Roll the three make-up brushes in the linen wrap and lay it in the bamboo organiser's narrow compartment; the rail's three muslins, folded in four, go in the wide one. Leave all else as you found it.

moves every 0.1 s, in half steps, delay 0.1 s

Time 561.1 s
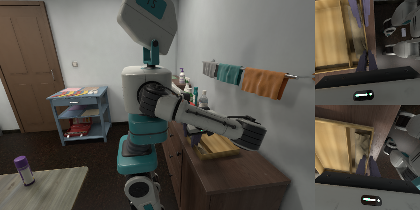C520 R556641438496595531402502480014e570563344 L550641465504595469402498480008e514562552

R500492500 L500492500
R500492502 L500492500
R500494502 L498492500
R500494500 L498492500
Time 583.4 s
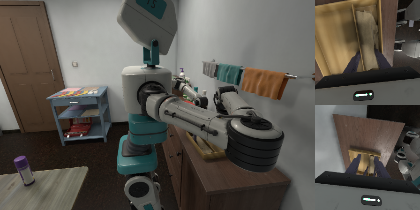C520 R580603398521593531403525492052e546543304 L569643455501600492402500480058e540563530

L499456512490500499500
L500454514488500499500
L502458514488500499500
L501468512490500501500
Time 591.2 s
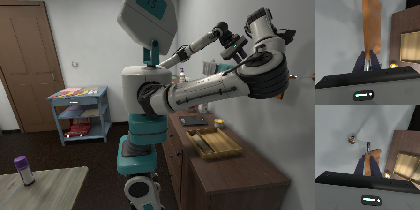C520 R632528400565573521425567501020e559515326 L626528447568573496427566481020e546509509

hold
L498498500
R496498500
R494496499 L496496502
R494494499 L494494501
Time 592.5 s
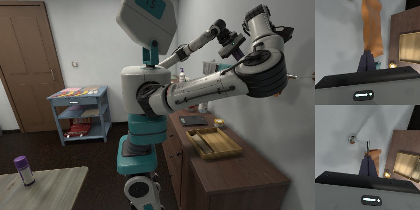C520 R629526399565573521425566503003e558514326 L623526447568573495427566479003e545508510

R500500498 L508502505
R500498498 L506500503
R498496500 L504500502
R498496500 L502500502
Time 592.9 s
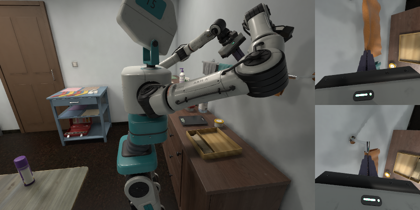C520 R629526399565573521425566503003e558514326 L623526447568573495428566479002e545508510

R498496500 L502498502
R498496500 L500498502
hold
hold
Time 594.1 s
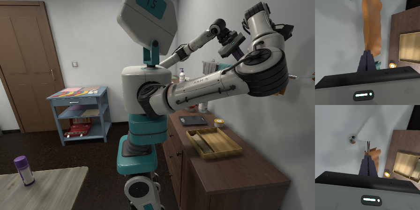C520 R629525399565573521425566503003e558514326 L623525447568573496428566479002e545508510

hold
hold
hold
L500498500
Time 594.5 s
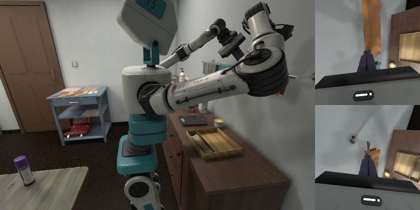C520 R629525399565573521425566503003e558514326 L623525447568573496428566479002e545508510

hold
hold
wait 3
R490486497 L492486499
R482468496 L482470498
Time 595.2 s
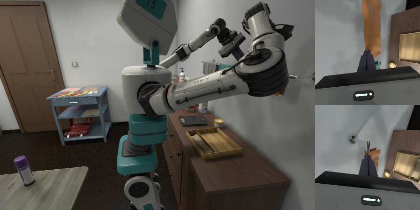C520 R628525399565573521425566503003e558513326 L623525447568573496428566479002e544507510

R474454495 L474456497
R472450497 L472450497
R472448497 L474446497
R474446497 L474446497
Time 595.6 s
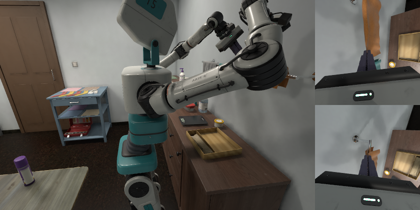C520 R623514398565573521425566503003e556508327 L617515447568573496428566479002e541501508

R470448497 L470448497
R464456496 L466456496
R454482501500500502500e485482494 L456480501500500502500
R449508506500498504500 L447506506500500504500
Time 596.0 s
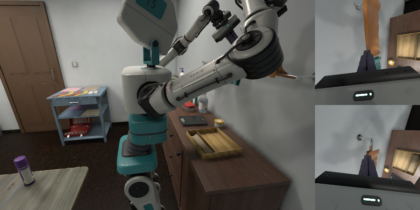C520 R615504397565573521425566503003e553503328 L610504446568573496428566479002e538496507

R456528515499498506500 L454526515499500506500
R465542522499498508500 L466540520499500508500
R479552524497498508500 L479550524497500510500
R488558521497498508500 L488556521497500510500
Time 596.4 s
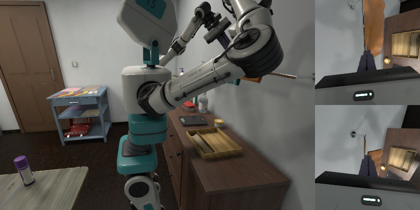C520 R606511401562575521423563502003e553504327 L601511450565576495425563479002e537500515

R492560519497496508500 L492560517499500508500
R494558517499496506500 L492560517499500506500
R494558515499498506500 L494558515497500506500
R494560517499498506500 L494558515497500506500
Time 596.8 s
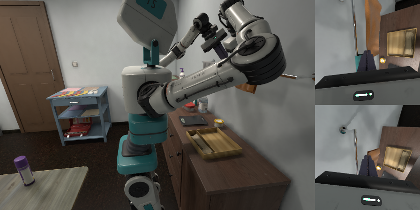C520 R605524405558579521420560499003e556509326 L599524454561579494422559478002e538507522

R496560518497498506500 L496558518499498506500
R498558518497496506500 L496558518499498506500
R498558520e508514501 L496558518497500506500
R498558520500498504500 L498558520497500506500
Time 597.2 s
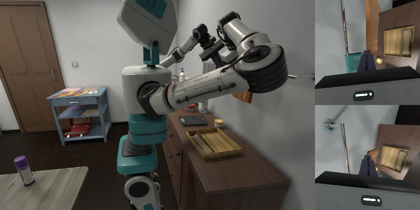C520 R604538409554581521417556496003e558513327 L598537457558581493420555476002e538514528

R498556520500498504500 L500556522499500506500
R500558522499498506500 L500556522499500506500
R502556522500498504500 L500558522
R499556524500498504500 L500556522498500504500
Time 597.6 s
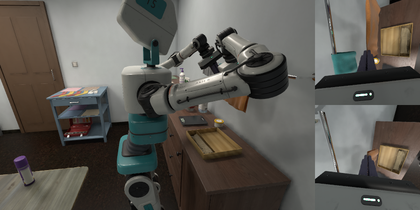C520 R604551414551583521416554495003e562517329 L598550462555583492418552476002e536522534

R500556522500498504500 L500556522497500506500
R502556522500498504500 L502556520
R504558521498498504500 L504556521500498504500
R504556521498498504500 L504556523500498504500
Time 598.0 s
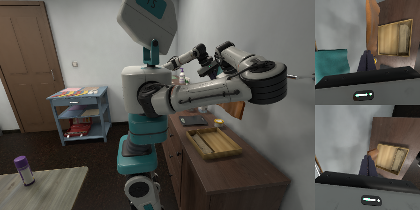C520 R604563419549585521414551494003e565522332 L598563467553585491417549475002e534529539

R504556521500498504500 L504556523500500504500
R504556521500498504500 L502558518500500504500
R506558519500498504500e511520513 L504558517498500504500
R506558517500498504500e509518511 L504556517498500504500
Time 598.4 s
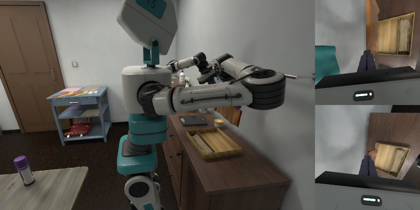C520 R605576424546586521413548492003e568527336 L599575471550586491415546474002e531536543

R508558515500498504500 L506556517500500504500
R512558515 L506558515500500504500
R516556516500498502500 L510558515500500504500e491520509
R519554514500498504500 L512558515500500504500
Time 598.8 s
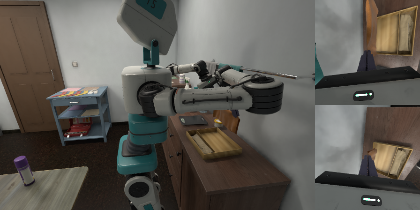C520 R607589427544588521412546490003e570533339 L600588475547588490414543474002e529542545

R519554514500498504500 L513556513498500504500
R521554512500498504500 L513556513498500504500
R525554513 L515558514500500504500
R525550513500500502500 L515554512500500504500
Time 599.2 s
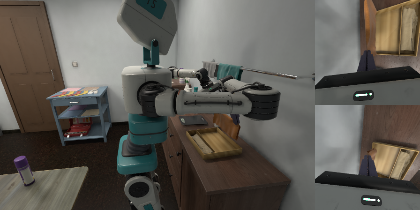C520 R612602430540589521410543489003e572539343 L603601478544589490412540474002e529547545

R519540508500500502500 L511540507
R511524505 L508526505500500502500
R506510501 L504514502
hold
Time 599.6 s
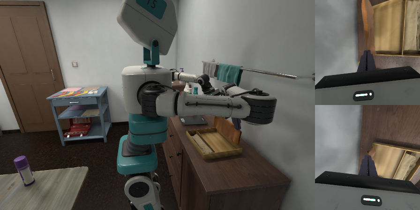C520 R616609432539590521410542489003e573542345 L606609480542590489412538473002e529550545

R500500500500500502500
hold
R500500500
hold
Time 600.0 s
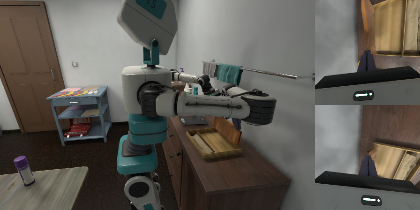C520 R616609432539590521410542489003e573542345 L606610480542590489412539474002e529550545

hold
hold
hold
hold
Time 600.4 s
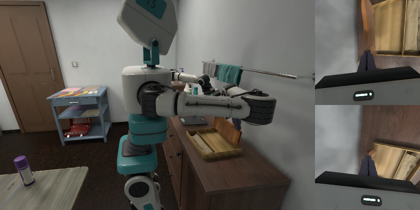C520 R616609432539590521410542489003e573542345 L606610480542590489412539474002e529550545

hold
hold
hold
hold
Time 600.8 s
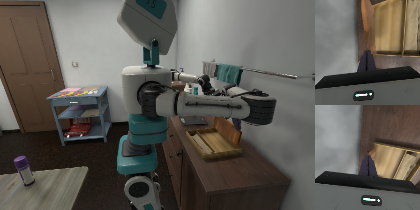C520 R616609432539590521410542489003e573542345 L606610480542590489412539474002e529550545

hold
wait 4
R510500501 L510500501
R520500504 L520500504
R527502507 L528500505
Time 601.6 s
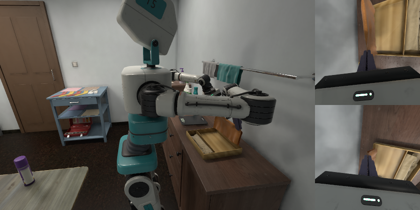C520 R618609432539590521410542489003e573543346 L608610480542590489412538474002e530550544

R531502508 L532502506
R533504508 L533504508
R534506506 L531506508
R528514505 L528514505
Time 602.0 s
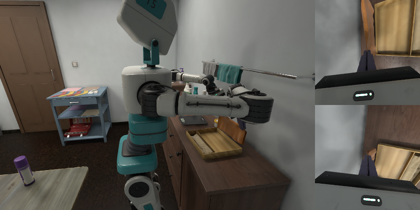C520 R625610434538590521410541489003e574544349 L615610482542590489411538474002e533550541

R518522504 L520524504
R502528500 L502528500
R486526498 L486526498
R476522495 L474522495
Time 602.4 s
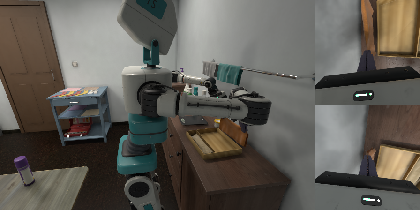C520 R626616434539590521410542489003e574546350 L616616482542590489412539474002e533553541

R471518493 L471518493
R469516492 L469516492
R469516492 L468514494e489496511
R468518494 L470516495e489496511
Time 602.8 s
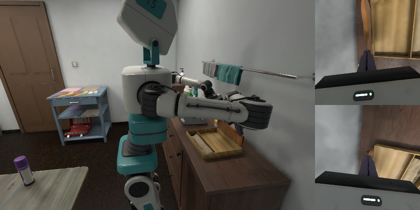C520 R619620433539590521410542489003e573548347 L609620480543590489412539474002e530554543

R472520495500500502500 L472518495500500502500e491504507
R474522495e499502492 L472524495e492514503
R475524493 L475524493500500502500e491512505
R474522495500498502500 L475524493
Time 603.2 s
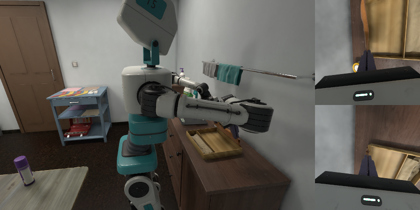C520 R613624431539590521410541489003e573549345 L603624479542590489411538474002e528556544

R474526495 L476524495500500502500
R476526495500500502500 L476526495
R476526495 L474526495500502502500
R476524495500500502500 L474524495500502502500
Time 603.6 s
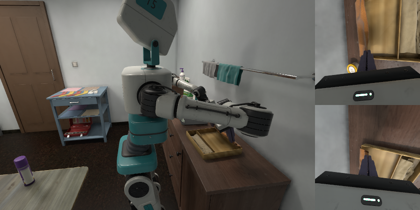C520 R608630430537590521409540488003e572552344 L598630478541591489411537474002e526558545

R474524495 L476524495
R474524495500500502500 L477526493500500502500
R474526495 L474526495
R476526495500500502500 L474524495500500502500
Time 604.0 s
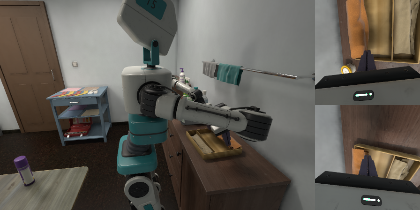C520 R602636429536591521409539488003e571556343 L592636477540591489410536474002e524561546

R476524495 L474524495500500502500
R474524495500498504500 L474524495500500504500
R473526493 L475524493
R475524493500500504500 L475524493500500504500
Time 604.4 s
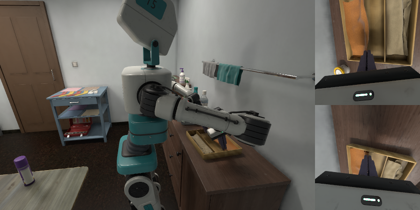C520 R597641428534592521408537487003e570559342 L586641475538592489410534474002e523564546

R474520495500500504500 L472522495
R478514496 L478514496500502502500
R484508496 L484506496500502502500
R492504499500500502500
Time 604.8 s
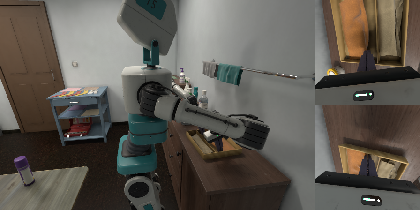C520 R592644427533592521408536487003e570561341 L582644474536592488409533475002e522565547

L498502500
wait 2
R500500500500500500510 L500500500500500500511
L500498500
R498498500
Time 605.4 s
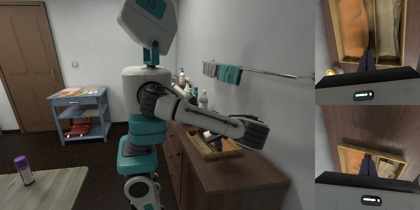C520 R592644427533592521407536487003e570561341 L581644474536593488409532475002e522565547

hold
hold
hold
hold
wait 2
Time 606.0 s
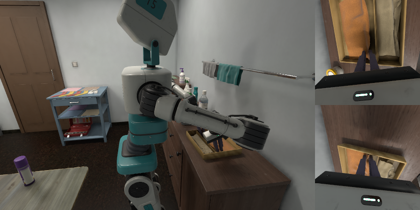C520 R592644427532592521407535487013e570561341 L581644474536593488409532475013e522565547

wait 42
R500498500 L500498500
R500496500 L500496500
R498492500 L498490500
R494488497 L494488499
R492484497 L490486499
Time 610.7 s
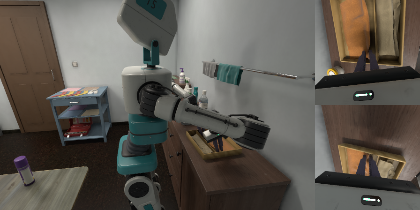C520 R591643427532592521407535487013e570560341 L581642474536593488409532475013e521564547

R490484497500500500503 L490484497500500500503
R488480499 L488480497
R488476499498500500505e504482500 L488476499500498500504
R492478497496492498500e504478500 L498478500498492504500
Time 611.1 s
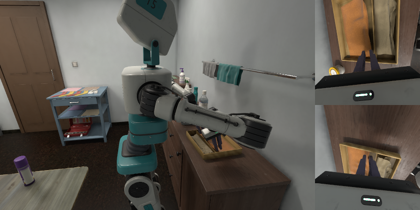C520 R588638427533592520407536487015e570557340 L578638474536592488409533474017e521563548

R496480500494484495504 L510480501495486506500
R498480500491480495500 L518478502493480507500
R498478500489476493500 L520478502491476509504
R496482500489474493500 L522480504491474511500
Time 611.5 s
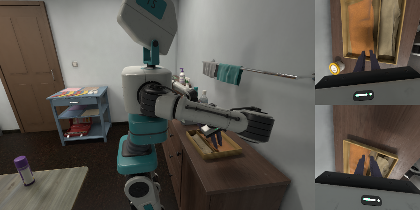C520 R588633426534592520412538471019e571553340 L582633474533594489412526460021e523561547

R498486500489474493504 L522486502491474511500
R498492502487474492500 L522494500493474509500e519492488
R496496504487472494500 L522498500495474508503
R495498508487474494500 L524500499497472508500
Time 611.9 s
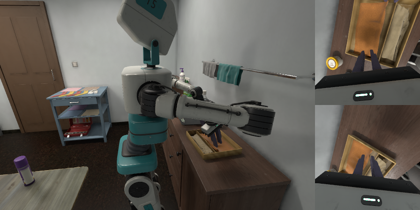C520 R587631427535592518423539450023e572549343 L586631475528595489421517441024e527560545

R497500510487474494500 L525500497497472510500
R495500511487474494500 L527500495495474508500
R494498513487474492504 L525500493495474508503
R494498517487474492500 L525500491497472508500
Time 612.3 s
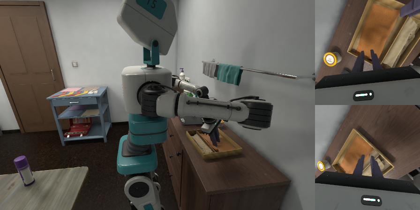C520 R586631429536592516437536431023e574547348 L592631473523597492434509425027e532561540

R496500518489474495505 L525498489497472508500
R496500518489474495500 L523500489495474509500
R496500520487474494506 L524500487495474508500
R496500520487476492500 L522500486495472508500
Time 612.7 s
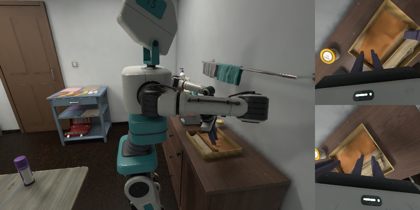C520 R585631434537592514454531417029e575544355 L597631471518598493451502413027e537562533

R496500520487476492500 L521500488497472508503
R498500520486474496500e504484533 L520500486499474506500
R498502520486472498500e503482530 L518502484499472506500e512496483
R500504520488474497500 L516504484502472504500e519504470
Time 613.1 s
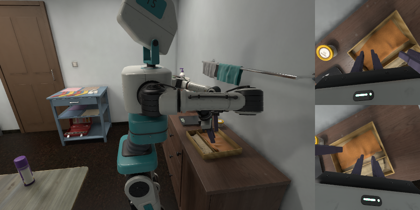C520 R584631438538592512473523406029e576541362 L602631468514599494471498404030e542562527

R500506522488474499500 L518504484502472504500
R503504525486474498500 L518506480502472504500
R503508527486474496503 L514508479501472506500
R503510527486474496500 L514508479501472506500
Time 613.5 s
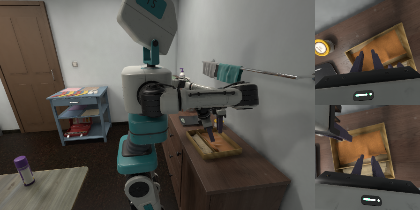C520 R585632443538592510493514401029e576540370 L605633463510599498493499400030e547563519

R503510527486474498500 L515508477502472504500
R505510529488474499500 L515510475500472504500
R505510529488474497500 L513510475500474504500
R504510523490480497500 L508508481502480502500
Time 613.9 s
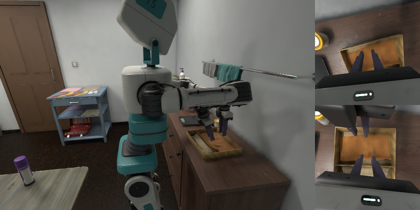C520 R586635450537592508514503401032e575540378 L608635458506600500514499401030e550564510

R502506514494488499500 L506504487502486502500
R501502506498494500500 L503502494
hold
hold
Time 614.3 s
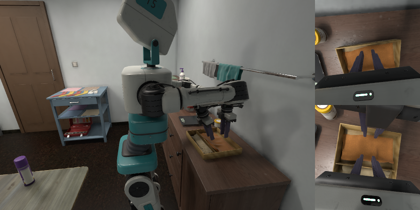C520 R586636452537592508520500402032e574540380 L609636456505600501520500402030e551564507

R500506500500500500500 L500508500
R500514498 L500516502
R500520498500500502500 L498524502
R500522498 L498526502500500502500
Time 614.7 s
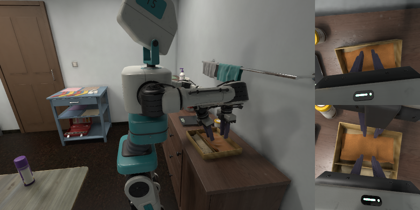C520 R586638451537593507520500402032e574542380 L609639457505600501520500402030e551566507

R498524496500500502500 L498528502
R498522496 L498526502
R500516496 L500520502
R500512498 L500514500
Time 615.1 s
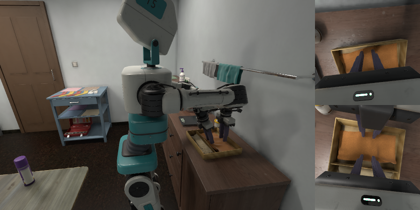C520 R586643450536593507520500402032e574545380 L609644457504600501520500402030e550568506

R500506498500500500497
hold
hold
hold
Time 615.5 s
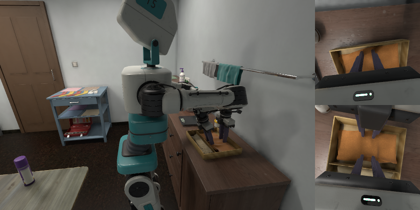C520 R586644450536593507520500402029e574545380 L609645457504600501520500402030e550568506

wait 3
R502502502500500500503 L500502500
R502504502 L500504500
R500504500 L500506500500500502500
R500504500 L500506500
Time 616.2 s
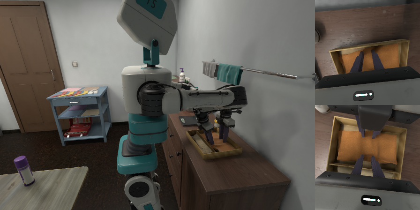C520 R586644450536593507520500402032e574546381 L609646457504600501520500402030e550569505

R502504500500500500497 L500504500
R502504500500500500490 L500504500500500500490
R502504500500500500490 L500506500500500500490
R502504500500500500490 L500506500500500500490
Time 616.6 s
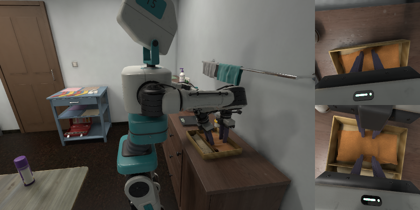C520 R586645450536593507520500402032e574546381 L609646457503600501520500402030e550569505

R502504500
R502506500500500500490 L500504500500500500490
R502506498500500500490 L500504502500500500490
R500504498500500502494 L500506502500500500490
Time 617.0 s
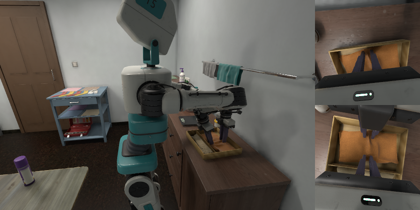C520 R587645451536593508520501402012e574546381 L609646457503600501520500402014e550569505

R500504498498500502494 L500506500500500500494
R500506498498500500495 L500506500500500500494
hold
hold
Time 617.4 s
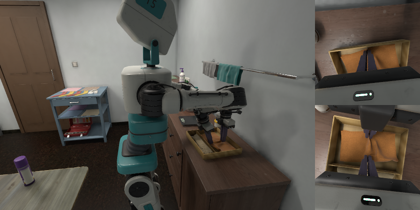C520 R587645451536593508520500402002e574546381 L609646457504600501520500402005e550569505

hold
L500506502500500500490
hold
hold
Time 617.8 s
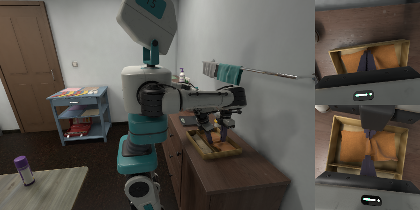C520 R587645451536593508520500402000e574546381 L609646457504600501520500402003e550569506

hold
hold
R502506496
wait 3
R498498496500502502512
R497490494498502504528
R499482494497500506500
